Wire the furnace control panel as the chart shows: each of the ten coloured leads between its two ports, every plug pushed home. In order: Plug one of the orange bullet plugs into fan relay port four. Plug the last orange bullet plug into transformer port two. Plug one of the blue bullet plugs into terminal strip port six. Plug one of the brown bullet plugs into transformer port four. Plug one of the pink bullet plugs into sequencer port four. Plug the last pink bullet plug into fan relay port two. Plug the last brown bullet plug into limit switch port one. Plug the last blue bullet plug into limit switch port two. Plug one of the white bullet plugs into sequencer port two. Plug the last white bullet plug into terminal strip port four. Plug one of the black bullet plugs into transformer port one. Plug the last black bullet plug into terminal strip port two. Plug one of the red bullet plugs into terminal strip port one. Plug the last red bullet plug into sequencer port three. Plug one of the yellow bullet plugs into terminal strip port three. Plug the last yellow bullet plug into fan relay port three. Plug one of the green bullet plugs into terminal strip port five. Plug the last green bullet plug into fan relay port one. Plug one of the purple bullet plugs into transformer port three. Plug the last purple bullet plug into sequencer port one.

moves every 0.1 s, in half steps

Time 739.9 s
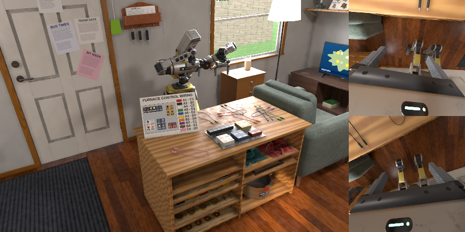C527 R532674780500600500404500471110e466644765 L601685816500600500404500471110e634636880

hold
R500496500 L500496500
R500484500e500484500 L500484500e500484500
R500468500e500466500 L500468500e500466500
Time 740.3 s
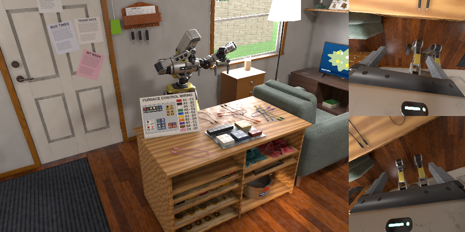C527 R532672780500600500404500471110e466643765 L601682816500600500404500471110e634635880

R500454500e500456500 L500454500e500456500
R500448500e501452502 L500446500e498454501
R500452500e501456502 L500452500e498456501
R500460500e500460500 L500460500e500460500
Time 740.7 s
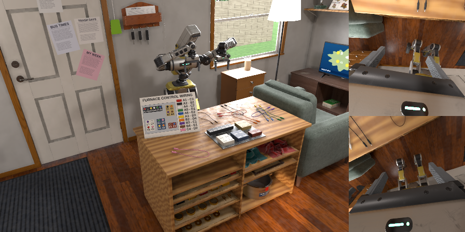C527 R532661780500600500404500471110e466633766 L601672816500600500404500471110e633625880

R500462500e500460500 L500462500e500460500
R500460500e500460500 L500460500e500460500
R500460500e500460500 L500460500e500460500
R500462500e500462500 L500462500e500460500
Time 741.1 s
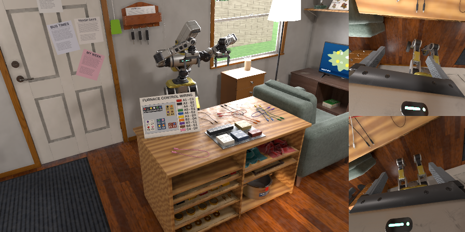C527 R532653780500600500404500471110e466625766 L601663816500600500404500471110e633617880

R500470500e499466498 L500470500e502464499
R500484500e498478497 L500484500e504476499
hold
hold
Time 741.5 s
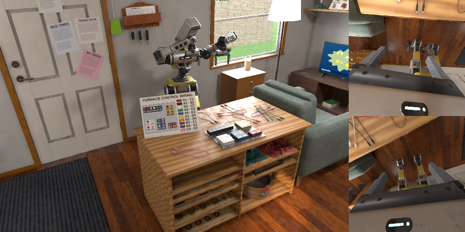C527 R532650780500600500404500471110e466620765 L601660816500600500404500471110e634611880

hold
hold
hold
B501500503
B502500509
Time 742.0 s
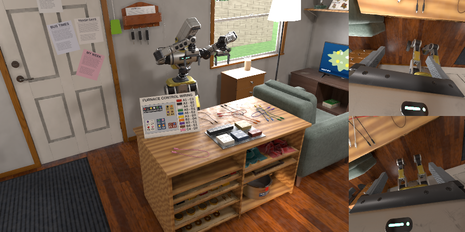C527 R533650780500600500404500471110e466620765 L601660816500600500404500471110e634611880

B503500517
B505500525
L501500502 B506500533
B508500541
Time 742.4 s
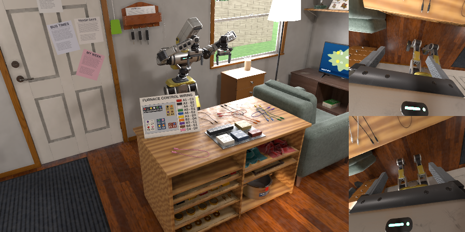C527 R540650780500600500407500463110e474620760 L606660822500600500407500463110e633612887

R503500501 B509501548
B511501555
B512501561
B513500566
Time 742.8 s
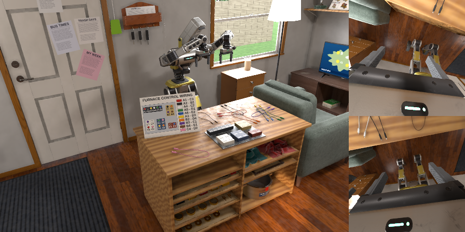C527 R554650781500600500414500450110e493620751 L612660832500600500414500450110e629612902

B513501570
L501500502 B514501575
B515501578
B515501581
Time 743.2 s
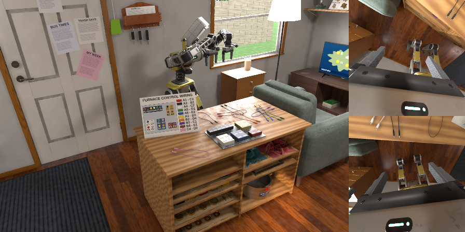C527 R576650788500600500429500430110e521620744 L620660852500600500429500430110e620612922

B516501582
L498500501 B516501583
B516501583
B516502583
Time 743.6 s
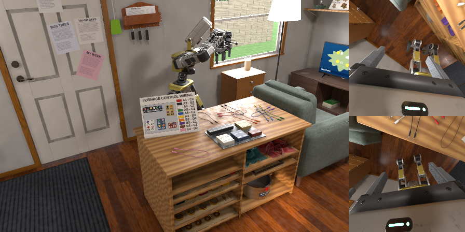C527 R593650798500600500446500416110e553620744 L622660870500600500446500416110e605612940

B516502581
B515501578
B514501575
B513501572
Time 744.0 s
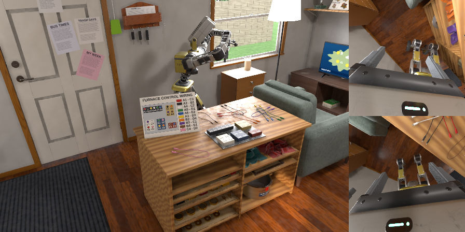C527 R611650815500600500470500405110e582620751 L619660892500600500470500405110e587612954

B513501567
B512500561
B511500555
B509500549
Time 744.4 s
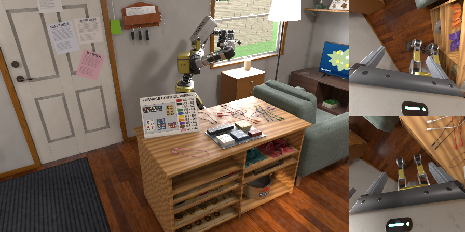C527 R619650829500600500488500401110e604620761 L614660906500600500488500401110e570612962

L500500500 B508501542
L502500499 B506501534
B505500526
R499500498 B503500518
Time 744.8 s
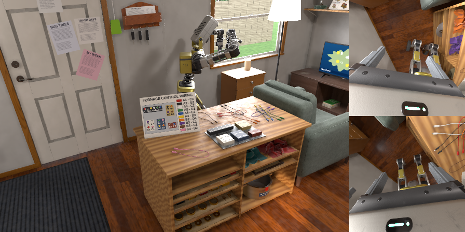C527 R623650837500600500497500400110e616620769 L610660914500600500497500400110e560612964

B502500510
hold
hold
hold
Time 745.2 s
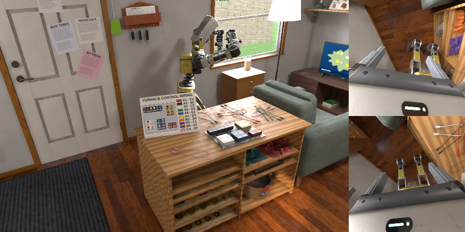C527 R623650838500600500498500400110e617620770 L610660914500600500498500400110e559612965

hold
hold
R491506465513508501500e484506443
R481510431524518503500e467522392
R476514413528524503500
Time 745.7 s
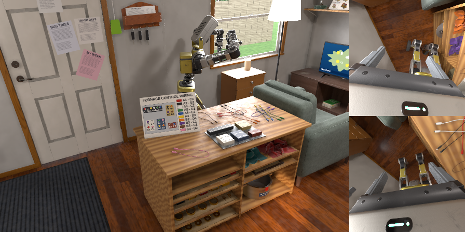C527 R622650833500600506494506400110e614622759 L610660915500600500498500400110e559612965

R476514413528524503500
R476514413528526503500
R475514411527528504500
R474514409523530506500
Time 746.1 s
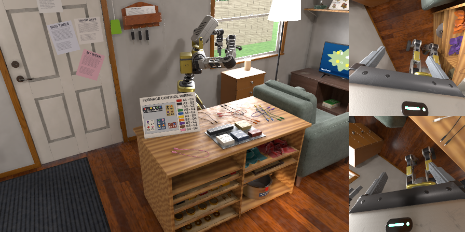C527 R616654812501595530473529408110e598633733 L610660914500600500498500400110e559612965

R475514411521530506500
R477514410519532504500
R477514410518534505500
R477514410514536507500
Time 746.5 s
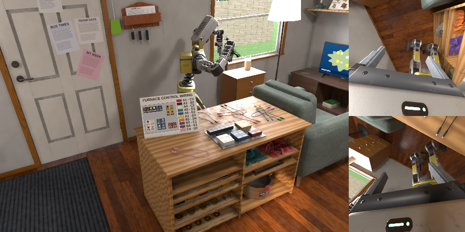C527 R611657792507590543451541423110e571641716 L610660914500600500498500400110e559612965

R475514411513536508500
R474516409512536507500
R475514408509536506500e377510502
R477514410506536508500
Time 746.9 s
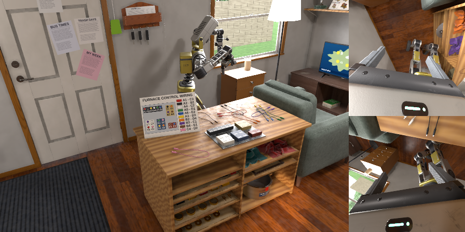C527 R606660772515586548430544443110e541644714 L610660914500600500498500400110e559612965

R477514410504536509500
R474516409502538511500
R474516409502538511500
R475516408501536512500
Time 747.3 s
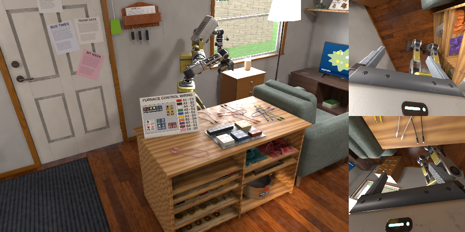C527 R601663753522586546415540467110e523644718 L610660914500600500498500400110e559612965

R475514408498536511500e459504518
R475514408496536512500
R475514408494536513500
R474516407493536514500
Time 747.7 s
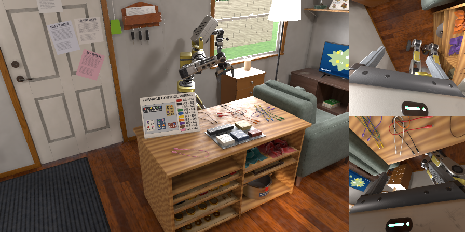C527 R595666733525589538405531490110e515644722 L610660914500600500498500400110e559612965

R476516406493536514500
R476516406493536514500
R473516405491534515500
R472516403488534518500e508488497
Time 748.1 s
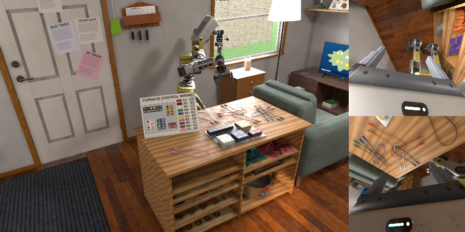C527 R590670712524593526403521515110e513641723 L610660914500600500498500400110e559612965

R474516399487534516500e514488493
R474516399487532516500e518490491
R472516396485532517500e524484489
R473518393484532520500e530486487
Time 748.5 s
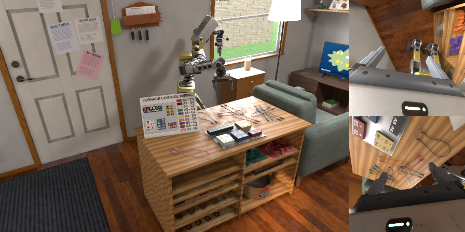C527 R584673690517598512408511537110e516638721 L610660914500600500498500400110e559612965

R474516392484530520500e539488484
R473518391483528518500e546496479
R471518387483526518500
R473518386482524519500
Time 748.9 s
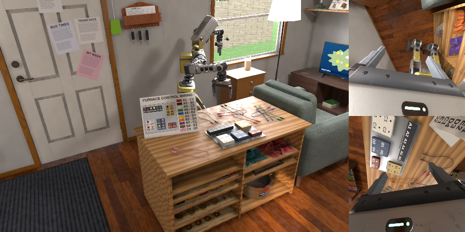C527 R578677666504600499417503555110e526637717 L610660914500600500498500400110e559612965

R475518390482522519500
R479514406484518515500
R484512424487514513500
R489508447491510508500
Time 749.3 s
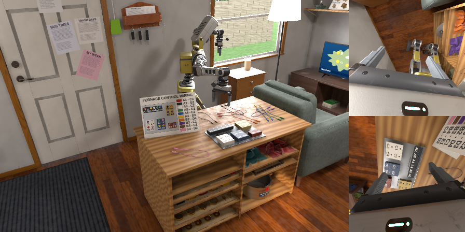C527 R572680646491599489426500567110e543639714 L610660914500600500498500400110e559612965

R495508470494506506500
R499504484
hold
hold
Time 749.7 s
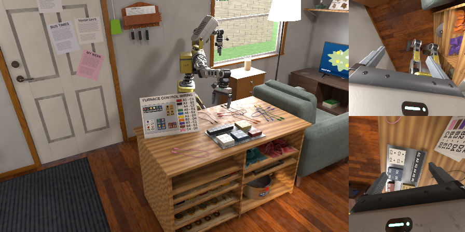C527 R571681642488598488427500569110e549641713 L610660914500600500498500400110e559612965

hold
hold
R507502500499498498500
R526504500498494494500
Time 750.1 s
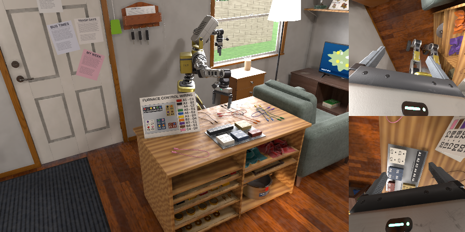C527 R573681642489598487427501568110e548641713 L610660914500600500498500400110e559612965

R552508499498490489500
R579514500495484482500
R608518503495480474500
R632520511495478467500
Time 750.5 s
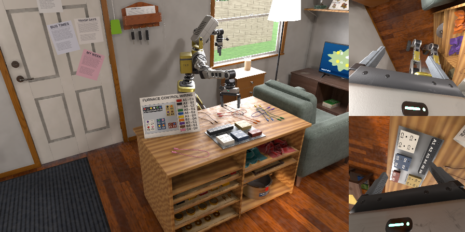C527 R592684643506598484420515558110e552643713 L610660914500600500498500400110e559612965

R659524522496474462500
R674524538499474455500
R691522556502474446500e536532507
R698518575506478441500e535540506
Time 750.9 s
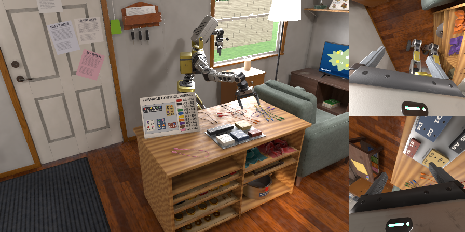C527 R630689653543590489421543543110e560649714 L610660914500600500498500400110e559612965

R699514591513482436500e534546511
R692504606521488431500e537554512
R677498611530494430500e532560520
R654492609539504429500e529566519
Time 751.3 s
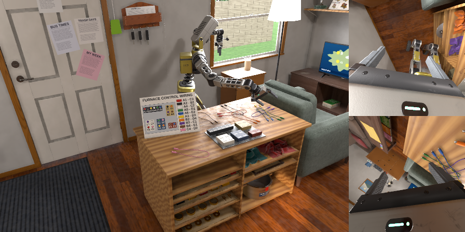C527 R666690673577564504442567546110e568660717 L610660914500600500498500400110e559612965

R630488599549514432500e521570524
R600494578559524437500e514574529
R569502550563534444500e505576533
R538506521557542453500e493570529
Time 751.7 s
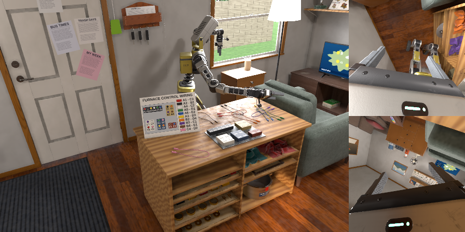C527 R689689690599515503489555583110e572675723 L610660914500600500498500400110e559612965

R512504497545544463500e483558525
R491502482535544472500e477546520
R476508475531544482500
R465522473529544490500
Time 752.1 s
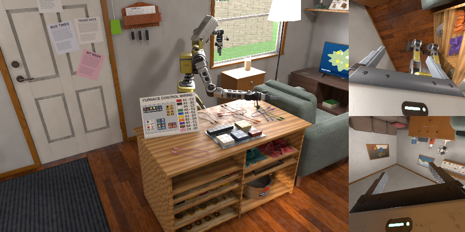C527 R686691686596501472527530592110e567685727 L610660914500600500498500400110e559612965

R455534475531544496500e469534515
R445548479534542504500e467530515
R438558483533538510500e468526514
R436564490532534515500e468524514
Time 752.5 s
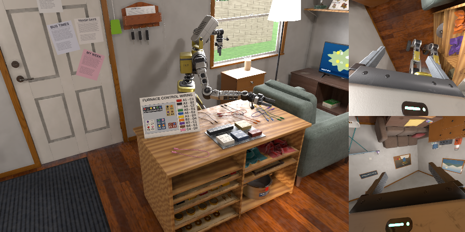C527 R674702682583515446553510584110e560692730 L610660914500600500498500400110e559612965

R436568497531532518500e470522513
R437566506529528519500e472518512
R438562512527522518500e472514512
R441556515525518520500e473512510
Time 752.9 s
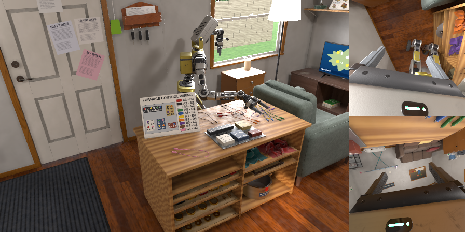C527 R660716684568538438567501574110e553696733 L610660914500600500498500400110e559612965

R446550519524516518500e477510508
R453542519520512516500e480508506
R461532516514508514500e484504505
R471526514510506512500e489504505
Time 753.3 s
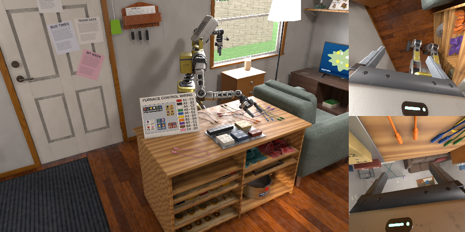C527 R651723687559553438572500569110e548698734 L610660914500600500498500400110e559612965

R481518510508504509500e492502503
R489510505505502504500
R496502501
hold
hold
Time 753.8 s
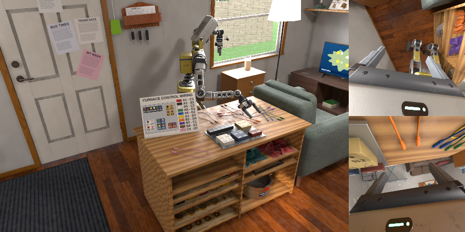C527 R648726689555557439574500568110e547698735 L610660914500600500498500400110e559612965

R500508500500500500460
R500516500500500500460
R501528502500500500460
R501536502500498500460
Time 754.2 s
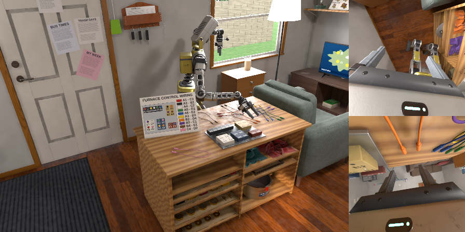C527 R648729689555557439574500568061e547699736 L610660914500600500498500400110e559612965

R499548503501498502464
R499550503
R501540502500498500500
R501528502
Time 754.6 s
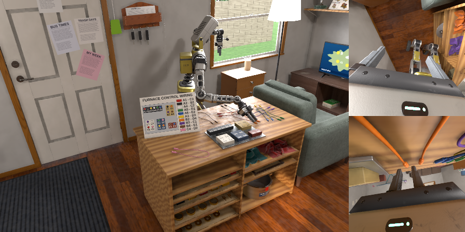C527 R649740689556558441573500569025e548701738 L610660914500600500498500400110e559612965

R498516501
R500508500
hold
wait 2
R500500500
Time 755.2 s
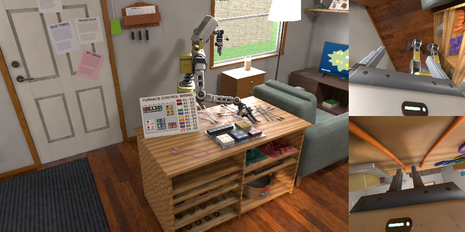C527 R649741689556558441573500569025e548702739 L610660914500600500498500400110e559612965

R500504500
R500506500
R500506500
R500504500
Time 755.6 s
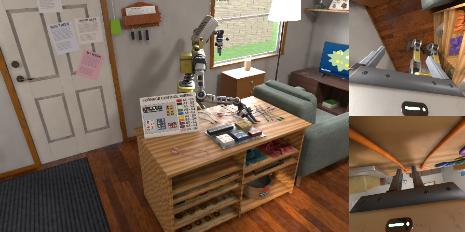C527 R648742689556558441573500569025e548702739 L610660914500600500498500400110e559612965

R500506500
R500508500
R500510500e501508509
R500502500500500500500e500500500
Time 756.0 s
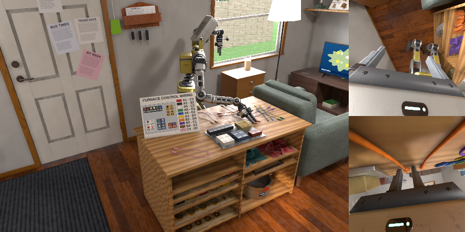C527 R648742689556557440573500569025e548703740 L610660914500600500498500400110e559612965

hold
hold
hold
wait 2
R500502500501500502475
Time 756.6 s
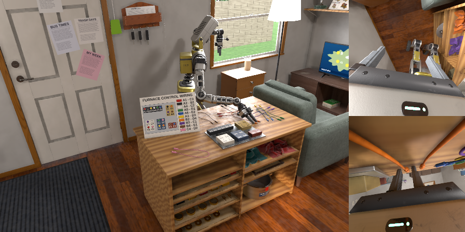C527 R648742689556557440573500569025e548702739 L610660914500600500498500400110e559612965

hold
hold
hold
R499500498
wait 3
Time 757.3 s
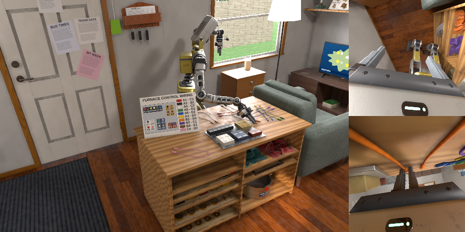C527 R648742689556558441573500569010e548702739 L610660914500600500498500400110e559612965

R496470505499504498500
R492436513499510498500
R486414526501518497500
R478408539502524496500e501510512
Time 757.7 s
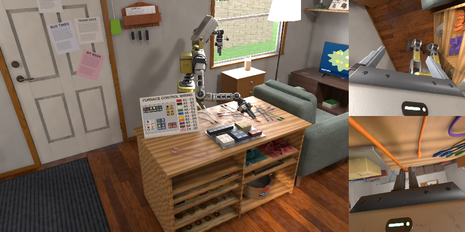C527 R647731692552557437577499563010e546701738 L610660914500600500498500400110e559612965

R472406545501528494500
R470406549503530493500
R471406550504528492500
R471406550506528491500
